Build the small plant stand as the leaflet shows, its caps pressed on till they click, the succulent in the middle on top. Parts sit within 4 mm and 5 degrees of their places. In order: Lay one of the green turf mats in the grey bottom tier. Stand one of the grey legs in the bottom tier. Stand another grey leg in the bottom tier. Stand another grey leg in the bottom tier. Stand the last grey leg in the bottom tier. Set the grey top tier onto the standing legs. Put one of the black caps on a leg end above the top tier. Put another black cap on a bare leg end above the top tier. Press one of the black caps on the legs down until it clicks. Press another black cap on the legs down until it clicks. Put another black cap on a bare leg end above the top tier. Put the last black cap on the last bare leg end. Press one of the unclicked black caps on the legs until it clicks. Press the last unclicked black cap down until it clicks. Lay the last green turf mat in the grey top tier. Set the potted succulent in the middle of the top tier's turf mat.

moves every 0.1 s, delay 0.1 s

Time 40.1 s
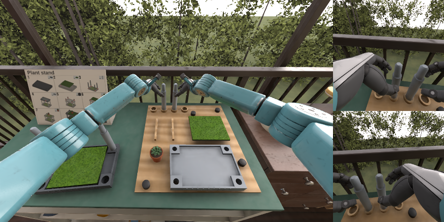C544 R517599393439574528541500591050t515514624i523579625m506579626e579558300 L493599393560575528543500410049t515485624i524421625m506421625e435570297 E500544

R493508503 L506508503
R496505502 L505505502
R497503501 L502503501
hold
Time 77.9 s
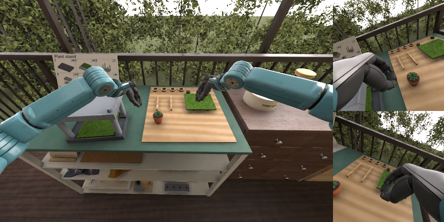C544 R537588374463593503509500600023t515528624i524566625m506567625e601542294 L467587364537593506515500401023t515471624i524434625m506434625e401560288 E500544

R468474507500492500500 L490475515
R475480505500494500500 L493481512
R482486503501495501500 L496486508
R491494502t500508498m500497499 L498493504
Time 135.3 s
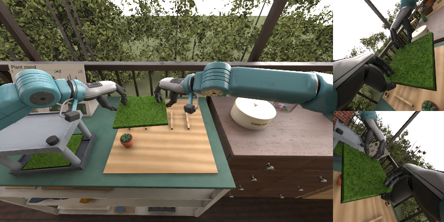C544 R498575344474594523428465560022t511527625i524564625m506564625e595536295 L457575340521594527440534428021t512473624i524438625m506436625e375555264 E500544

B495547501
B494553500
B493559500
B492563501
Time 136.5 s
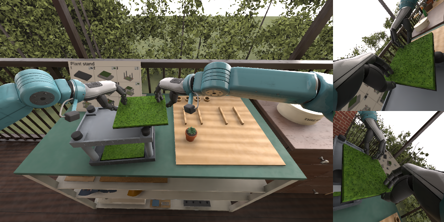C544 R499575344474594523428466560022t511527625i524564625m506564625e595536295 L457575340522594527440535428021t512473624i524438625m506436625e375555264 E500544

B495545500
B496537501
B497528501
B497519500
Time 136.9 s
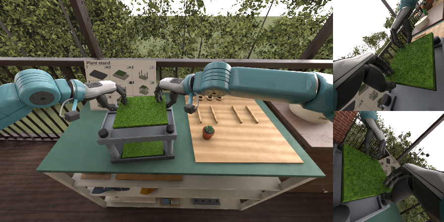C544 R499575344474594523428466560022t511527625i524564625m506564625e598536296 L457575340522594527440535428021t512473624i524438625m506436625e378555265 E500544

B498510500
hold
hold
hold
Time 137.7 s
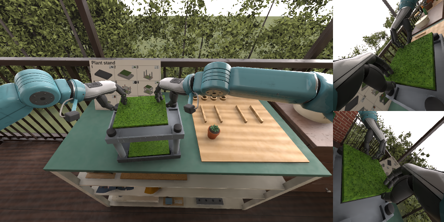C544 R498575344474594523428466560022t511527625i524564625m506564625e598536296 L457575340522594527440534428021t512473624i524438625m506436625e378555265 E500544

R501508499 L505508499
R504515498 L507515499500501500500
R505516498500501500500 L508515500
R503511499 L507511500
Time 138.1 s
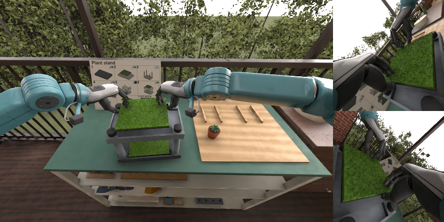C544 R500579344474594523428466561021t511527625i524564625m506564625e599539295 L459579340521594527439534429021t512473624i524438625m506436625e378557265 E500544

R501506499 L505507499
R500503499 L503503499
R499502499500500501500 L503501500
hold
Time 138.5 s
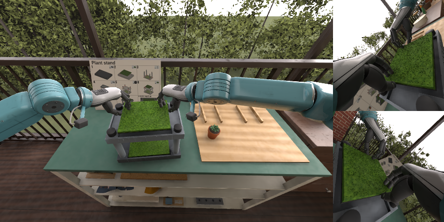C544 R501581344474594523429466561022t511527625i524564625m506564625e600541295 L459581340522594527439534429021t512473624i524438625m506436625e379558265 E500544

hold
hold
R498504498 L502504499501501500500
R498508498501500500500 L502509499
R498510499 L502511500
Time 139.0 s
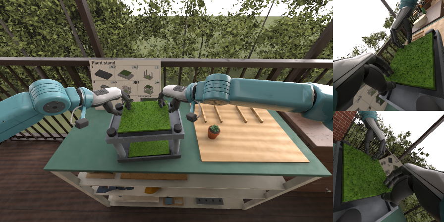C544 R501583344474594523429465561022t511527625i524564625m506564625e600542294 L460583340521594527438535429021t512473624i524438625m506436625e379559265 E500544

R498508499 L501509500500500499500
R498508499 L502508500
R498507499 L502507500
R498505500 L502505500
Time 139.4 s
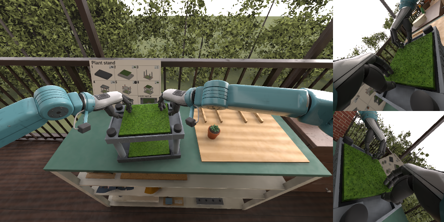C544 R501587344475594524429465561022t511527625i524564625m506564625e600545294 L460587340522594527438535430021t512473624i524438625m506436625e379560264 E500544

hold
hold
R499500499 L501501500
R502500500t504502499i500503500m500504500 L498501499t504495499i500499500
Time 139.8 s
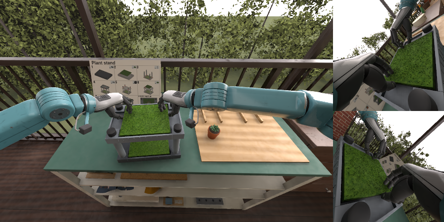C544 R501587344474594524429465561021t511527625i524564625m506564625e600545294 L459587341522594527438535430021t512473624i524438625m506436625e379560264 E500544

R505499500t504490500i500514501m501515501 L495500499t504497500i500498501m500499500
R506495500t503477500i500525501m501525501 L493496499t503501500i500497501m500498500
R507490500500501500500t501475500i500524500m500523500 L493489499i500497500
R507480501t500481499 L495479499i500498500
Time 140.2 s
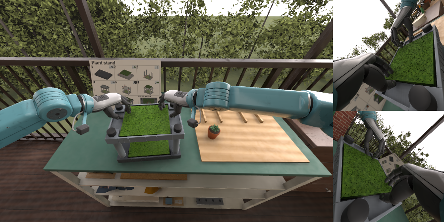C544 R503586344474594524429465561055t515513625i524583626m507583626e602544293 L457586340522594527438535430021t515471624i524435626m506434625e377558263 E500544

R509471501499502501500t500492499e508479496 L496471500
R519472500496507504500t500498500e514482491 L497473500
R531480500493513506500 L498479499
R542485501490518508500 L498484499
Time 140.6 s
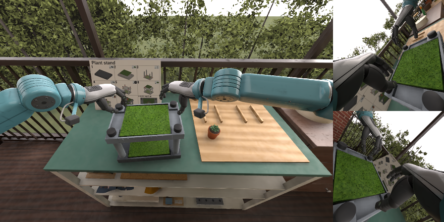C544 R509575344473594522435465567076t515501624i524592625m506592625e608537289 L456576340522594527438535429024t515472624i524434625m506434625e377554264 E500544

R548487501489521509500 L498487500
R550490500488522509500 L498489500
R550494500488522509500e526497471 L498490499500501500500
R548508500489521509500e522502472 L498492499
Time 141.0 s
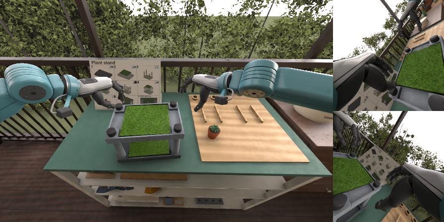C544 R529570344466593516463471588076t515501624i524592625m506592625e620537278 L455570340522594527438535430024t515472624i524434625m506434625e376552264 E500544

R545525500490520508500e520509473 L498495500
R542541500490518507500 L498498500
R541549501491518507500 L498499500
R540552500491518507500 L498500500
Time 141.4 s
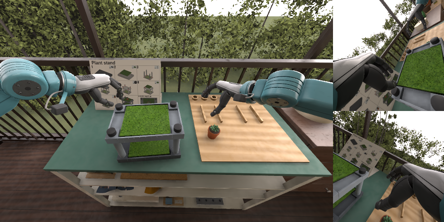C544 R547582344459590513492482598076t515501624i524592625m506592625e627543267 L454568339522594527438535430024t515472624i524434625m506434625e376552263 E500544

R539551499491517507500 L498500499
R536545500492515506500
R530539500493513505500 L499500500
R523529500495510504500 L499501500
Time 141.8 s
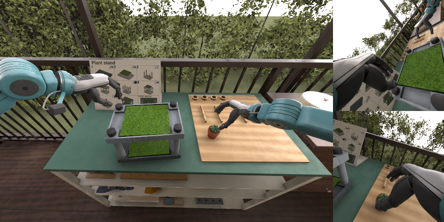C544 R564604344453587512519496598076t515501624i524592625m506592625e630548260 L453568339522594527438535430024t515472624i524434625m506434625e376552263 E500544

R516520500497507503500
R508510500498504501500
R502503500 L500500500
hold
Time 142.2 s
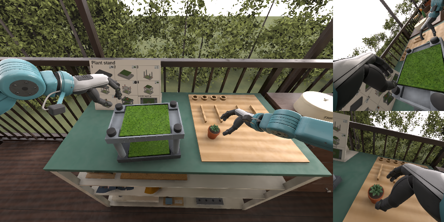C544 R569609344452587513526500597076t515501624i524592625m506592625e630549259 L453568339522594527438535430024t515472624i524434625m506434625e376552263 E500544

R500500500
hold
R496507501
R489519504e493507512
R485527505
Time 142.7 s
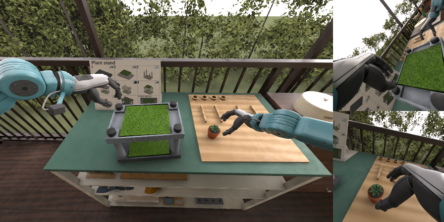C544 R567611344452587513526500597076t515501624i524592625m506592625e629551261 L453568339522594527438535430024t515472624i524434625m506434625e376552263 E500544

R486526505
R489522503
R491516503
R493511502
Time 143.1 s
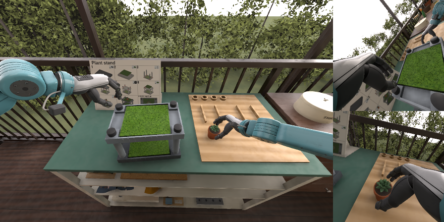C544 R562622346452587513526500597076t515501624i524592625m506592625e625557266 L453569339522594527438535430024t515472624i524434625m506434625e376552263 E500544

R496507501
hold
hold
R500500500
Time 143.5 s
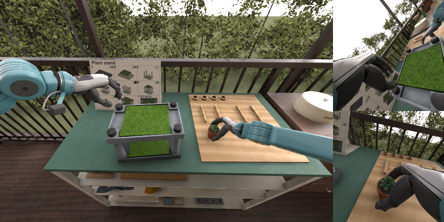C544 R561624346452587513526500597076t515501624i524592625m506592625e625558266 L453569339522594527438535430024t515472624i524434625m506434625e376552263 E500544

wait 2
Rt500505500i500495500m500494500
Rt500511500i500489500m500489500
Rt500511500i500488500m500488500
Rt500511500i500488500m500488500
Rt500510500i500490500m500493500
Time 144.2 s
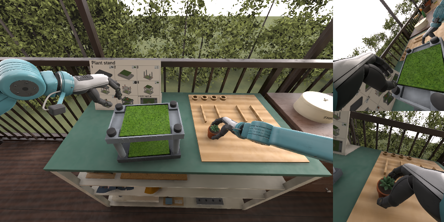C544 R561624346452587513526500597052t515513625i524580626m506579625e625558266 L453569339522594527438535430024t515472624i524434625m506434625e376552263 E500544

Rt500504500i500501500m500495500
Rt501501500i499500500m500499500
Rt501505499i499497499m500498499
Rt501506499i500495499m500497499
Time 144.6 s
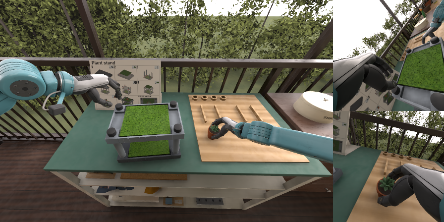C544 R561624346452587513526500597050t515513625i524579626m506577626e625558266 L453569339522594527438535430024t515472624i524434625m506434625e376552263 E500544

Rt500508499i500494499m500495499
Rt500508499i500495500
hold
hold
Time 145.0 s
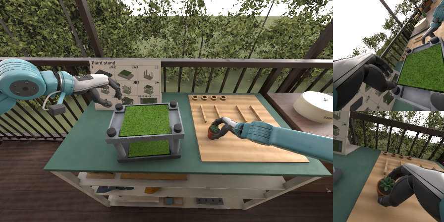C544 R561624346452587513526500597048t515514624i524578625m506576625e625558266 L453569339522594527438535430024t515472624i524434625m506434625e376552263 E500544

R500487500
R498473500
R490465499
R481464498500498501500
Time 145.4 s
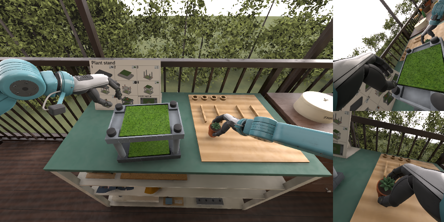C544 R559616346452587513526500597048t515514624i524578626m506576625e626555266 L453569339522594527438535430024t515472624i524434625m506434625e376552263 E500544

R472463497500497501500e496489511
R467461496500497500500e493487516
R464460496500497500500
R464460496500496500500
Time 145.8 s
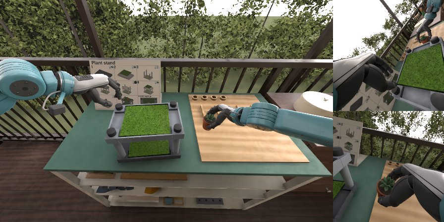C544 R546599344451586511522500598048t515514624i524578626m506576626e623550272 L453568339522594527438535430024t515472624i524434625m506434625e376552263 E500544

R465461496500496500500
R465461496500496500500
R465461496500497500500
R463462496500497500500e479482524
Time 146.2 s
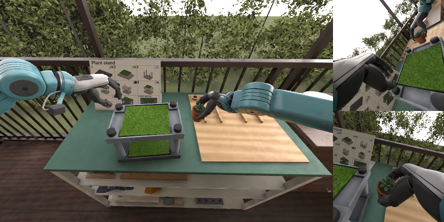C544 R531583343451587508517500599048t515514624i524578626m506576626e617545281 L453568339522594527438535430024t515472624i524434625m506434625e376552263 E500544

R461468496500496500500e475483525
R458476496500496500500e472487525
R454486495500495500500e468493525
R450493495500495501500e462496525
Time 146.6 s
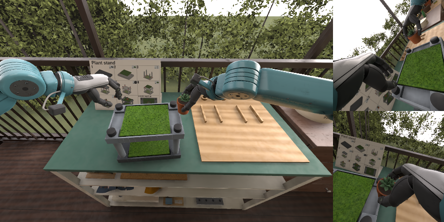C544 R513573341450587505511500599048t515514624i524578626m506576626e605539292 L453568339522594527438535430024t515472624i524434625m506434625e376552263 E500544

R448497494500495501500
R449499494500495500500
R452500495500495500500
R457500495500496500500
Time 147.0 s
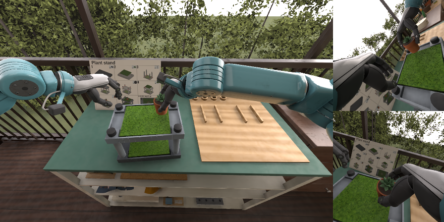C544 R492572338450587501503500600048t515514624i524578626m506576626e587539300 L453568339522594527438535430024t515472624i524434625m506434625e376552263 E500544

R467499496501497501500e473497508
R478499497
R489499499
hold
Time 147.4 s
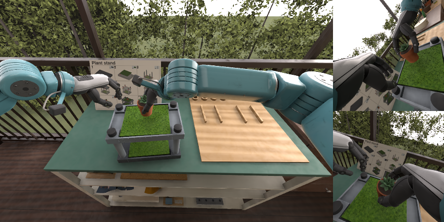C544 R482572337450586501501500600048t515514624i524578626m506576626e578539303 L453569339522594527438535430024t515472624i524434625m506434625e376552263 E500544

hold
hold
hold
R500507500501500498500
R499514501501500496500
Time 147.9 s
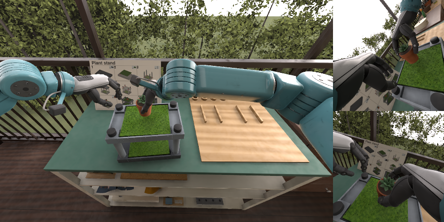C544 R482573337450587501501499600048t515514624i524578626m506576626e578540303 L453569339522594527438535430024t515472624i524434625m506434625e376552263 E500544

R499515501501500497500
R500512500
R500509500
R500508500
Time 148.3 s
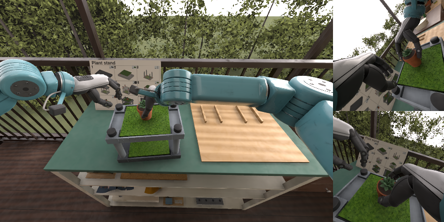C544 R481579337453588502501498600048t515514624i524578626m506576626e577542303 L453569339522594527438535430024t515472624i524434625m506434625e376552263 E500544

R500505500
hold
hold
Rt500504500i500498500m500498500 Lt500506500i500495500m500494500
Rt500499500i499500500m500499500 Lt500511500i500489500m500489500
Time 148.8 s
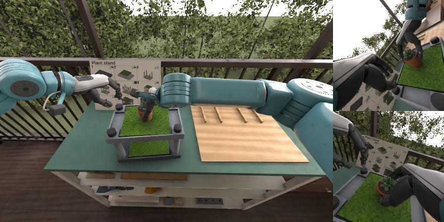C544 R481580337452588502501498600048t515514624i524578626m506576626e577543303 L453569339522594527438535430026t515474624i524433625m506432625e376552263 E500544

R501500500i500501500m500501500 Lt500516500i500484500m500485500
R501499500t500499500i500502500m500502500 Lt500517500i500483500m500483500
R501498500t500498500i500502500m500503500 Lt500516500i500485500m500485500
Rt500497500i500503500m500503500 Lm500490500
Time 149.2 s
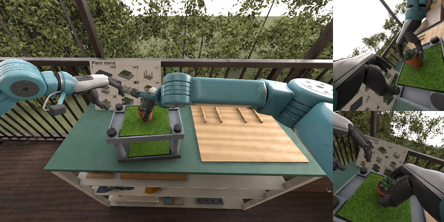C544 R482580337453588502501498600052t515512624i524580626m506579626e577543303 L453569339522594527438535430066t515493624i524412626m506412625e376552263 E500544

R501498500t500491500i500508500m500509500
R501497500t500489500i500512500m500513500
R505491500t500492500 Li500499500
R508484500
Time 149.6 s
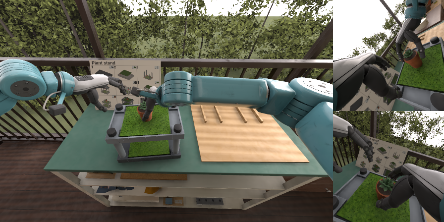C544 R483578337453588502501498600074t515502624i524591626m506591626e578542303 L453569339522594527438535430075t515498624i524408626m506408625e376552263 E500544

R512478499
R514474499e513482497
R518469499
R522467498
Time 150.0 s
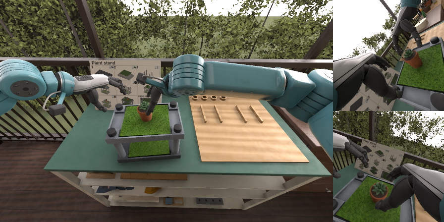C544 R488567337452588502501498600076t515501624i524592626m506592626e584535302 L453569339522594527438535430076t515499624i524408626m506408625e376552263 E500544

R529472497
R536481495
R540490493
R540497493e535499481
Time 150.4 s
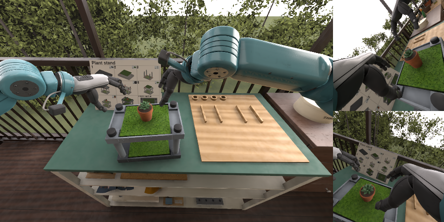C544 R503558335452588502501498600076t515501624i524592626m506592626e596532296 L453569339522594527438535430076t515499624i524408626m506408625e376552263 E500544

R532500494e531499482
R523500496
R512500498
hold
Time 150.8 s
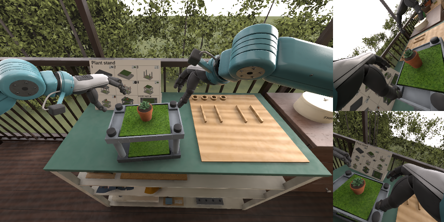C544 R513558333452588502501498600076t515501624i524592626m506592626e606532290 L453568339522594527438535430076t515499624i524408626m506408625e376552263 E500544

hold
hold
hold
hold
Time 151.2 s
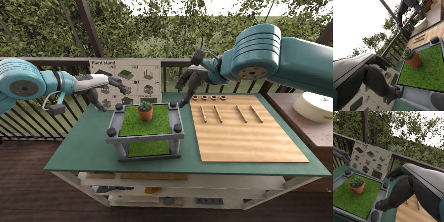C544 R513558333452588502501498600076t515501624i524592626m506592626e606532290 L453568339522594527438535430076t515499624i524408626m506408625e376552263 E500544

hold
hold
hold
hold
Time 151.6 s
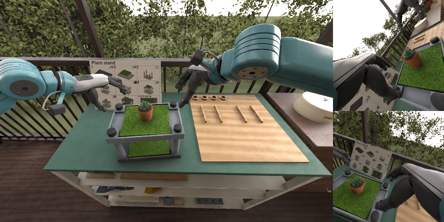C544 R513558333453588502501498600076t515501624i524592626m506592626e606532290 L453568339522594527438535430076t515499624i524408626m506408625e376552263 E500544

done
